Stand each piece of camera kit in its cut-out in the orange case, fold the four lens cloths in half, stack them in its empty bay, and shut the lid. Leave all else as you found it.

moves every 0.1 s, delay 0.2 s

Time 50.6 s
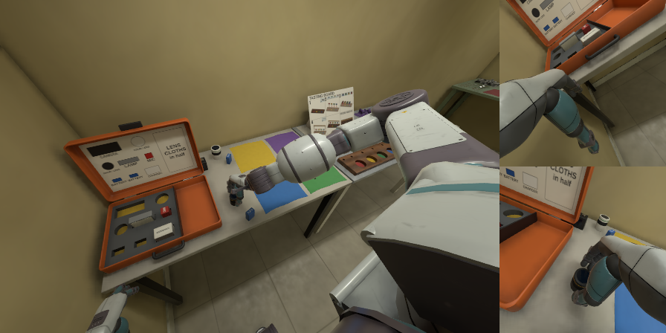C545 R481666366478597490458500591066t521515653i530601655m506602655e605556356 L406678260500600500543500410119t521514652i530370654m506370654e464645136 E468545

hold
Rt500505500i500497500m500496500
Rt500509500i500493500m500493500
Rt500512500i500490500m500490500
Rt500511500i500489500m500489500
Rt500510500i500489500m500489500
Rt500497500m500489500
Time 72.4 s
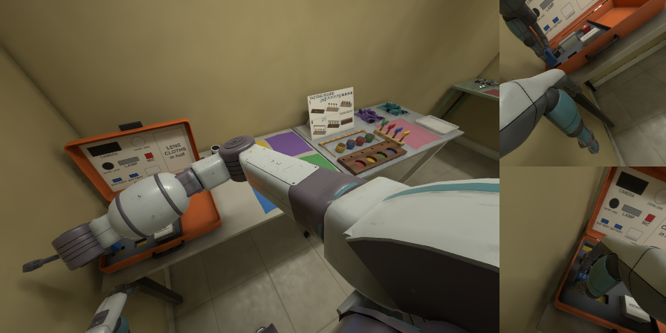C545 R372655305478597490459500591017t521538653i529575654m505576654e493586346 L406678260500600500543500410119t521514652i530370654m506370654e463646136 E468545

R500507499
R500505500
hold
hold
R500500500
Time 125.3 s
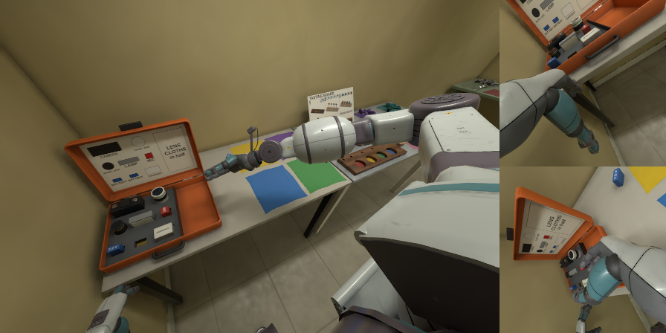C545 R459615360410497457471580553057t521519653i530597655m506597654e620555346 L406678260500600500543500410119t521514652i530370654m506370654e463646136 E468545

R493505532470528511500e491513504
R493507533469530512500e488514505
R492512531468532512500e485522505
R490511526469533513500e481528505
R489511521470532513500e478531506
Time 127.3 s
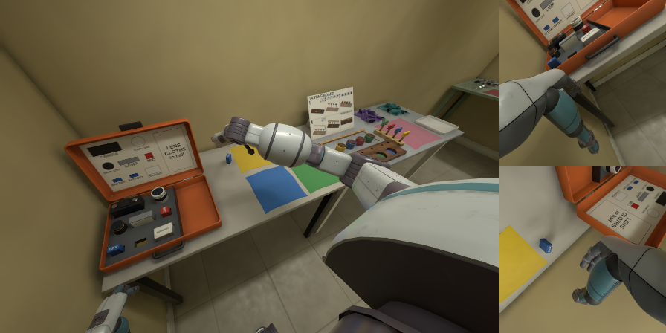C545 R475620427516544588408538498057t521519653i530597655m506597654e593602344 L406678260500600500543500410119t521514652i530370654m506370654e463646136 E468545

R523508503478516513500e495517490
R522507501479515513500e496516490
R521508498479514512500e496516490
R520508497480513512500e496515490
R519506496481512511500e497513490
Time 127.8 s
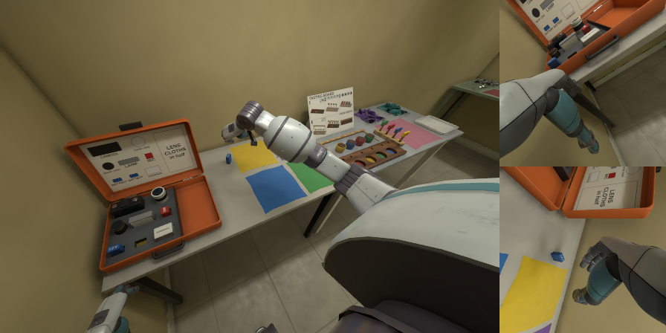C545 R488626426522581555402516515057t521519653i530597655m506597654e591611338 L406678260500600500543500410119t521514652i530370654m506370654e464646136 E468545

R518507494482511510500e497513490
R517505493483510509500e498512491
R516504493484509509500e498511491
R515502494486508508500e499509492
R513502494487507508500e499508492
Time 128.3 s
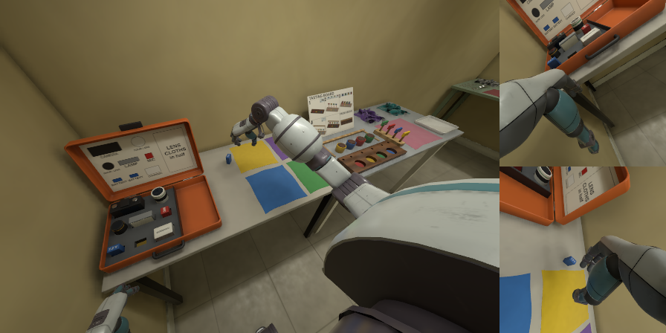C545 R496630422514595527404506527057t521519653i530597655m506597654e590617333 L406678260500600500543500410119t521514652i530370654m506370654e463646136 E468545

R512503494489506507500e499508493
R510502495490505506500e499507494
R510502495491504505500e499506495
R508500496493503504500e499504496
R506500497495502503500
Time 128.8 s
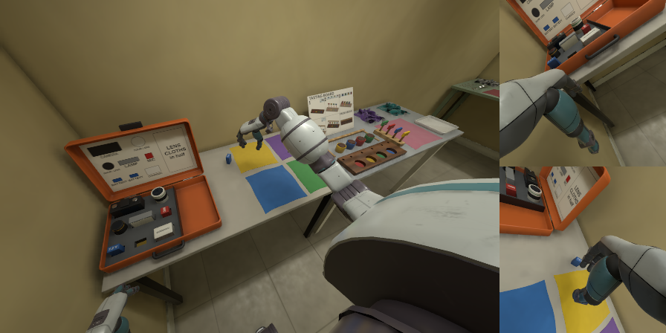C545 R501631419504600507407501536057t521519653i530597655m506597654e590621330 L406678260500600500543500410119t521514652i530370654m506370654e463646136 E468545

R504501498496502502500
R503501498497501501500
R502500499498501501500
hold
R500500500500500500500
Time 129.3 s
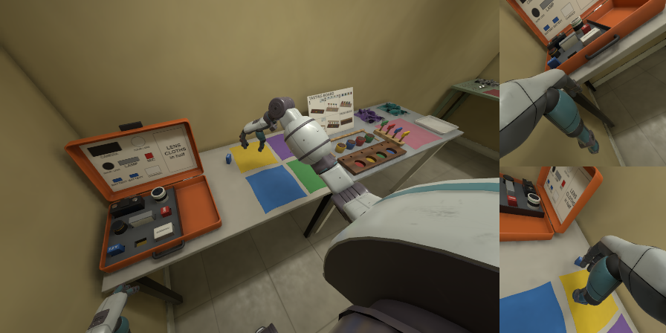C545 R503631417500600500408500539057t521519653i530597655m506597654e590622329 L406679260500600500543500410119t521514652i530370654m506370654e463646136 E468545

hold
hold
R494503504t500503500i499496500m500497500
R487505508500499500500t500505500i499495500m500495500
R478509513500498500500i500495500
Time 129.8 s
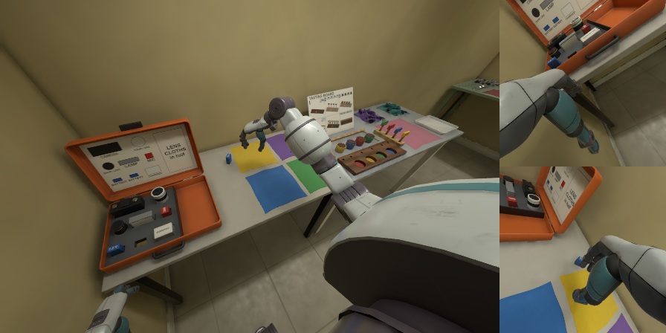C545 R503631418500600500408500539056t521520653i530596655m506596654e589622329 L406678260500600500543500410119t521514652i530370654m506370654e463646136 E468545

R472511517500497500500t500504500i500497500m500496500
R467514520500497500500t500504500i500496500m500499500
R464514522501496500500t500499500i500499500
R463514523501496500500t500501500i500499500m500499500
R462515523501496500500i500501500
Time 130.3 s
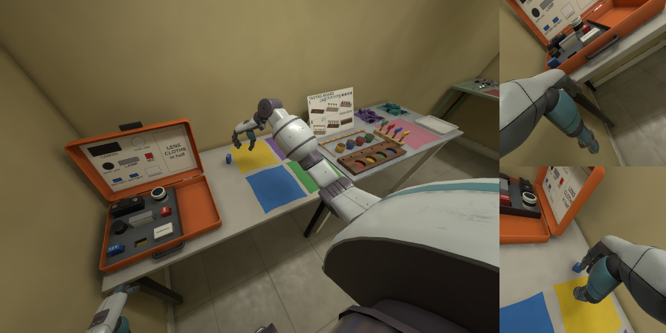C545 R488637426500600499406500534044t521525653i530589655m506591654e576620336 L406679260500600500543500410119t521514652i530370654m506370654e463646136 E468545

R462516523501496500500
R464517522501496500500
R470520518
R478524513
R488523507
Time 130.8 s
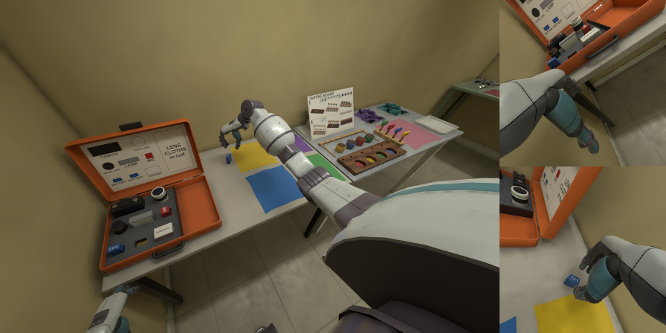C545 R470645437500600499404501527044t521526653i530590655m506590654e557616344 L406679260500600500543500410119t521514652i530370654m506370654e464646136 E468545

R494518504
R498511502
R499507500
hold
hold
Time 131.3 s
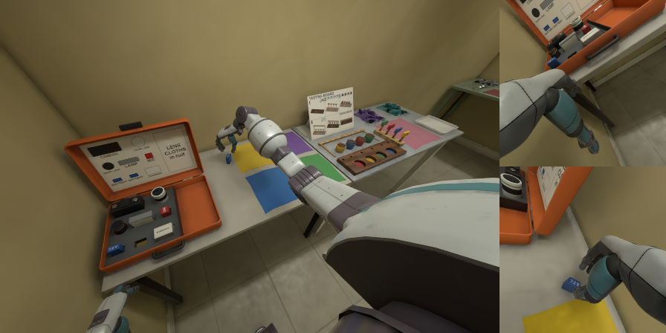C545 R466653440500600500404500528044t521526653i530590655m506590654e553616343 L406678260500600500543500410119t521514652i530370654m506370654e463646136 E468545

hold
R500503500
R500506500
R499511499
R499514499
R500518499500499500500
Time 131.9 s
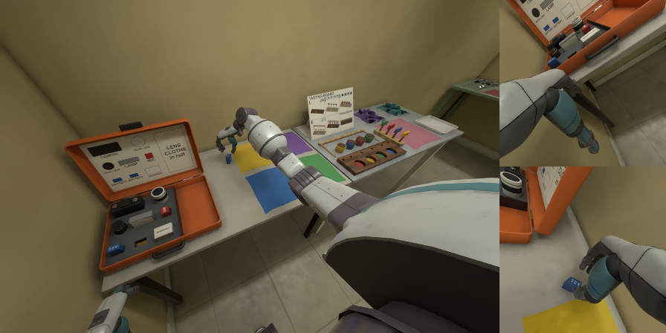C545 R466656439500600500404500528044t521526653i530590655m506590654e553617343 L406679260500600500543500410119t521514652i530370654m506370654e463646136 E468545

R500519500
R500518500
R500516499
R500512499
R500508499
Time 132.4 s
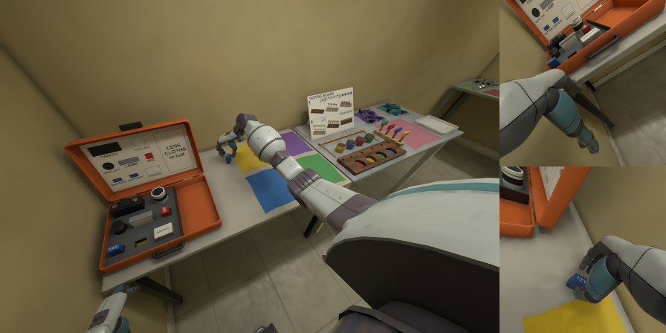C545 R466664439500600500404500527044t521526653i530590655m506590654e552619341 L406679260500600500543500410119t521514652i530370654m506370654e463646136 E468545

R500505500
hold
hold
hold
Rt500501500i500498500m500499500
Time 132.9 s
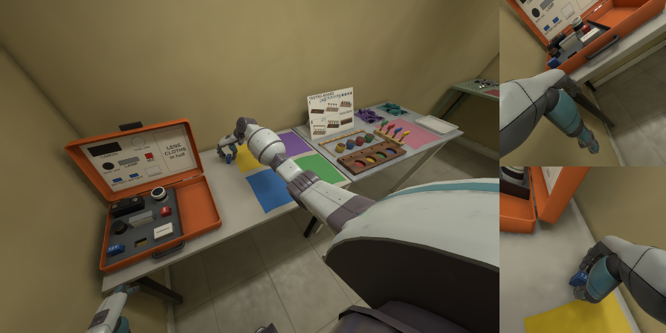C545 R466667439500600500404500527044t521526653i530590655m506590654e551619341 L406679260500600500543500410119t521514652i530370654m506370654e463646136 E468545

Rt500505500i500494500m500496500
Rm500496500
Rt500504500i500494500m500496500
Rt500504500i500494500m500496500
Rt500504500i500494500m500496500
Rt500504500i500494500m500496500
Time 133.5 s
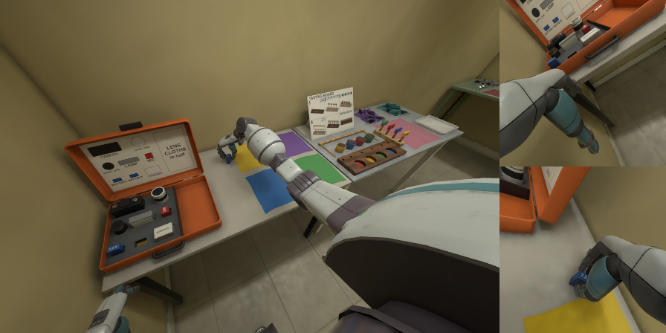C545 R466667439500600500404500527031t522531653i530581655m506584654e551619341 L406679260500600500543500410119t521514652i530370654m506370654e463646136 E468545

Rt500504500i500494500m500496500
Rt500504500i500494500m500496500
Rt500504500i500494500m500496500
Rt499500500i500499499m500496500
Ri500500499m500496500
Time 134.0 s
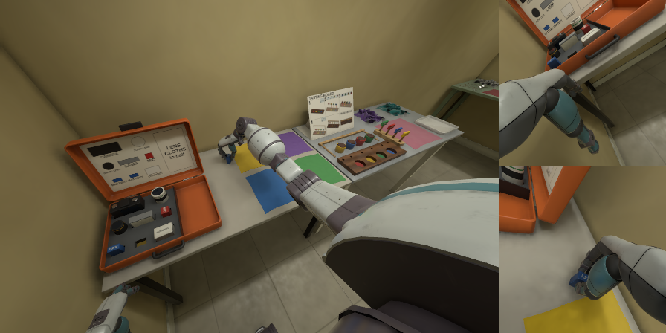C545 R466667439500600500404500527021t522535653i530575655m506579654e551619341 L406679260500600500543500410119t521514652i530370654m506370654e463646136 E468545

Rm500496500
Rt500504499i500498499m500501500
Rt501510498i500494499m500499499
Rt501515497i500491498m500498499
Rt501515496i500490497m500495498
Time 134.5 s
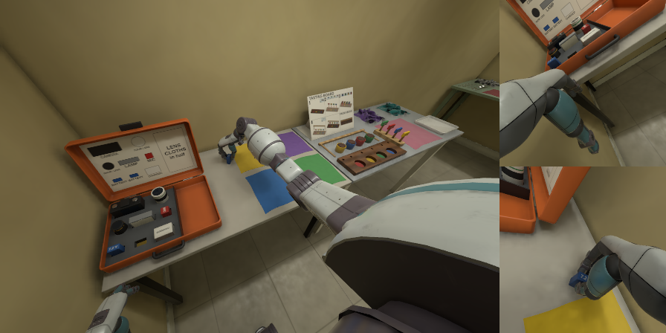C545 R466667439500600500404500527019t521536653i530574654m506577654e551619341 L406679260500600500543500410119t521514652i530370654m506370654e463646136 E468545

Rt501515496
Ri499489496
Ri499490497
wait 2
R500492500
R500482501
R500468501
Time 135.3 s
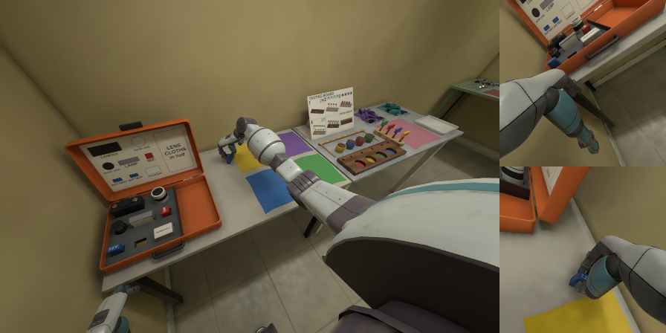C545 R466667439500600500404500527017t521537653i530574655m505576654e552619341 L406679260500600500543500410119t521514652i530370654m506370654e463646136 E468545

R500461499
R502458489e508499501
R504460476500502500500
R506473461499507500500
R508484452499511500500
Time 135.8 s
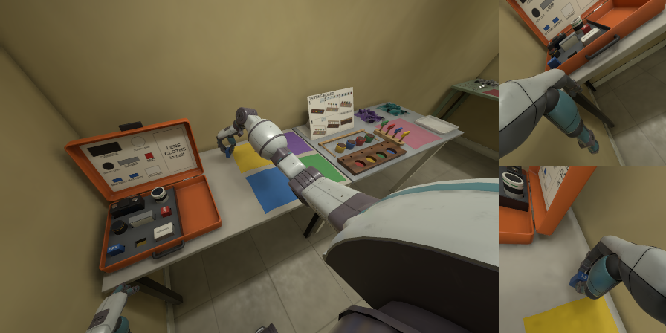C545 R467650436500600501404500527017t521537653i530574655m505576654e556619341 L406679260500600500543500410119t521514652i530370654m506370654e464646136 E468545

R508495447499512500500
R508497446500510500500
R508498446500509500500
R509499446499509500500
R508499446499510500500e519521467
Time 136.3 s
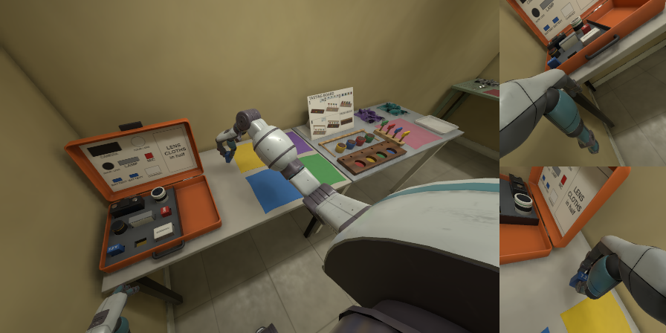C545 R471643412500600501410500543017t521537653i530574655m505576654e571631327 L406678260500600500543500410119t521514652i530370654m506370654e463646136 E468545

R507499446499509500500e515520467
R502499446499509500500
R496499447499509500500
R483500451499509500500
R472500455499509499500
